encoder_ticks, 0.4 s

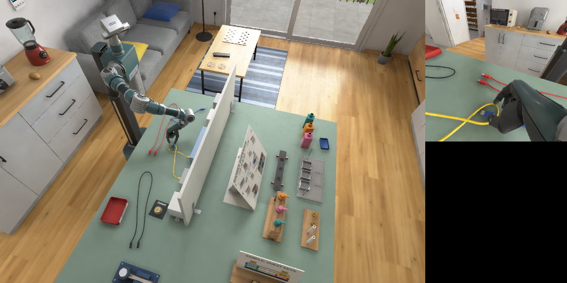R joints 92 33 -125 66 -82 106 35, 523 -342 904, 6 -51 -86, -100 -10 -1, 12, tips 15 28 124, 15 67 126, 6 43 74, -10 40 66, -21 39 60. Torso joints 720. Base. Camera 1097 -1254 2289, -18 57 -80, 96 29 -1
3095,2420,631,2805,1110,3254,2450,12,15,28,124,15,67,126,6,43,74,-10,40,66,-21,39,60,720,0,0,2048

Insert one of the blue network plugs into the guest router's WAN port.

3054,2408,626,2764,1095,3223,2430,12,15,27,123,15,66,126,6,43,73,-10,40,66,-21,39,60,720,0,0,2048
